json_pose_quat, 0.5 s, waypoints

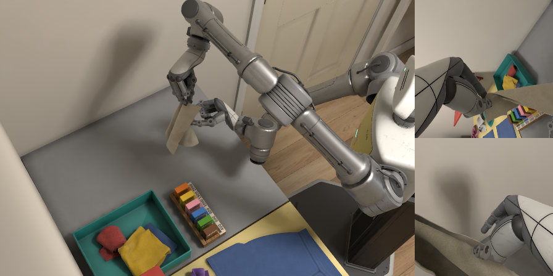R 658 58 197, 89 41 -21, 42 -91 0, 15, tips 15 29 134, 16 73 135, 7 47 80, -11 44 71. L 664 117 360, -36 41 -84, -60 -79 -12, 0, tips 18 -45 133, 18 -58 134, 7 -49 67, -11 -46 60. Base. Camera 452 919 1504, 9 -52 -85, -96 -26 6
{"right": {"position": [0.658, 0.058, 0.197], "rotation": [0.135, -0.759, -0.169, -0.614], "gripper": 0.015, "thumb": [0.015, 0.029, 0.134], "index": [0.016, 0.073, 0.135], "middle": [0.007, 0.047, 0.080], "ring": [-0.011, 0.044, 0.071]}, "left": {"position": [0.664, 0.117, 0.360], "rotation": [0.145, -0.913, 0.292, 0.244], "gripper": 0.000, "thumb": [0.018, -0.045, 0.133], "index": [0.018, -0.058, 0.134], "middle": [0.007, -0.049, 0.067], "ring": [-0.011, -0.046, 0.060]}, "base": [0.000, 0.000, 0.000]}

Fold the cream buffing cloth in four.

{"right": {"position": [0.662, 0.064, 0.195], "gripper": 0.003, "thumb": [0.016, 0.036, 0.133], "index": [0.017, 0.066, 0.134], "middle": [0.007, 0.047, 0.079], "ring": [-0.011, 0.044, 0.070]}, "left": {"thumb": [0.019, -0.058, 0.128], "index": [0.020, -0.044, 0.129]}}
